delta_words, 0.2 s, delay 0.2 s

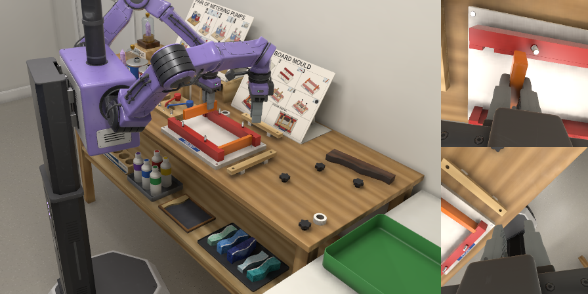R 137 696 1365, 0 100 0, 6 0 -100, 26. L -16 854 1758, 0 100 0, 64 0 -77, 14. Base. Camera 958, 2 51 86, 100 -4 0

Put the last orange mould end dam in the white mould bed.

R right 0 L right 0 tipaway 0 close 14 B494500500
